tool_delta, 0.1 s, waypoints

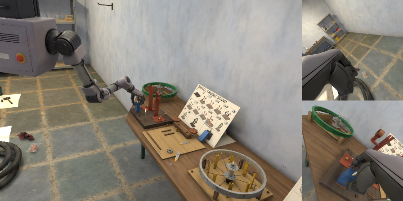R -57 771 1580, 4 100 0, 90 -4 44, 38, tips 15 19 124, 23 73 125, 5 73 125, -12 42 60, -27 39 54. L -932 588 1662, 0 100 0, 17 0 -99, 0, tips 21 -44 81, 20 -47 125, 5 -44 74, -11 -40 66, -27 -38 60. Base. Camera 871, 3 42 90, 100 -6 0

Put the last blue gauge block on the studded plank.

R500499500500500500499t500501501i500501500m500500500r500499503l500499503 L500500500500500501500t500500500i500499500m500500500r500500500l500501500 B500500500
